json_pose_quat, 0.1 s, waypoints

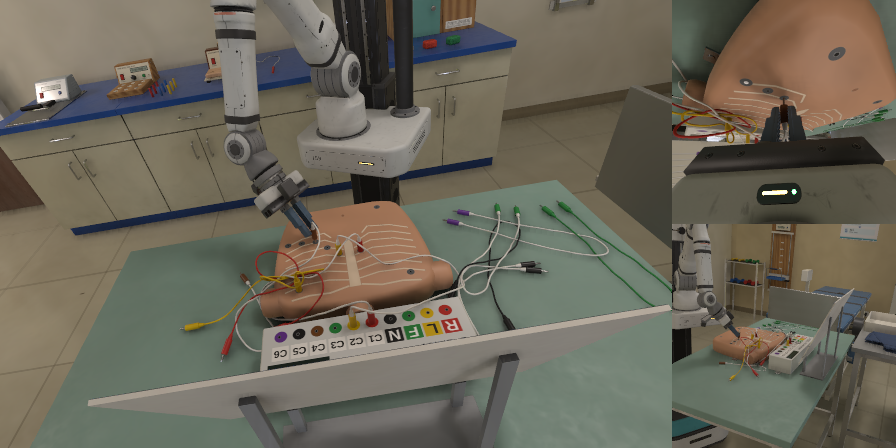R 480 102 874, 15 63 -76, -97 24 0, 11. Base. Camera 992 486 1374, -67 -41 -62, -42 90 -14
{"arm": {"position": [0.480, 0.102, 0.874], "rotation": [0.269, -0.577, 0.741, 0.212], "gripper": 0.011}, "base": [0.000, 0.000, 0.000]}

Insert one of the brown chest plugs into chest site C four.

{"arm": {"position": [0.481, 0.102, 0.873], "rotation": [0.267, -0.579, 0.742, 0.206], "gripper": 0.000}, "base": [-0.001, 0.000, 0.001]}
